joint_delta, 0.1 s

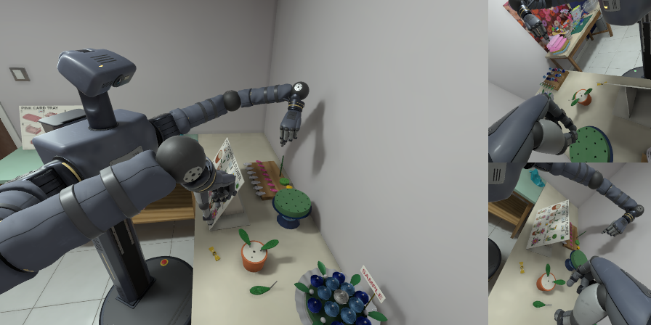R joints 114 42 -89 98 129 -72 -44, 470 -79 428, 15 1 -99, -18 98 -2, 28, tips 15 14 125, 15 71 126, 6 43 74, -10 40 66, -22 39 59. L joints 113 61 -99 61 132 -102 -81, 520 419 391, 0 0 -100, 0 100 0, 0, tips 14 -41 124, 17 -53 126, 6 -43 70, -10 -41 63, -22 -39 57. Torso joints 718. Base. Camera 664 -408 802, -30 79 -53, 92 38 5

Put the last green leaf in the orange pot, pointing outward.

R461451488459467542435490t500510500i500495500m500500500r500500500l501500501 L500500500500500500500500t500497499i500504499m500500500r500500500l500500500 B500500500
